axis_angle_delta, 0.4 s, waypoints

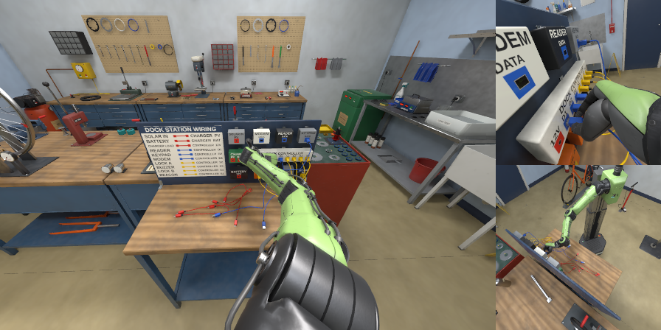R 376 -779 217, 34 -63 -70, -87 -49 2, 2, tips 14 35 123, 16 59 124, 7 45 62, -10 43 56. Base. Head -60 36. Camera 91 -70 724, 41 -71 -58, -86 -50 0

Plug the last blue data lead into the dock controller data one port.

position: 0.2 0.0 0.0; rotation: -0.44 -0.87 -0.23 1.7; gripper: 0.0; thumb: 0.6 3.3 -1.7; index: 0.7 -3.1 -1.7; middle: 0.0 -0.1 0.1; ring: 0.0 -0.1 0.0
base: 0.0 0.0 0.0
